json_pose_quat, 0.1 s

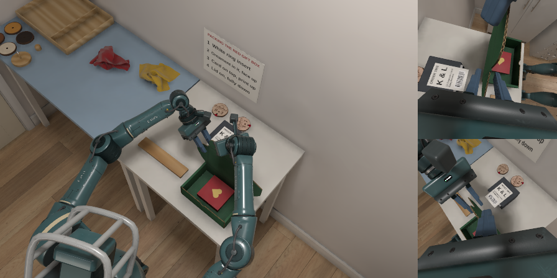R 630 46 1065, 27 52 -81, 89 -46 0, 0. L 614 111 986, -1 -62 -78, -100 0 1, 29. Base. Camera 59 -347 2215, 40 33 -85, 66 -76 2
{"right": {"position": [0.630, 0.046, 1.065], "rotation": [0.161, -0.812, -0.494, -0.267], "gripper": 0.000}, "left": {"position": [0.614, 0.111, 0.986], "rotation": [0.235, 0.670, -0.666, 0.230], "gripper": 0.029}, "base": [0.000, 0.000, 0.000]}

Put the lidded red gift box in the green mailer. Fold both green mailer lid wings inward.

{"right": {"position": [0.627, 0.048, 1.063], "rotation": [0.162, -0.811, -0.495, -0.266]}, "left": {"position": [0.614, 0.099, 0.972], "rotation": [0.236, 0.670, -0.665, 0.231], "gripper": 0.023}}
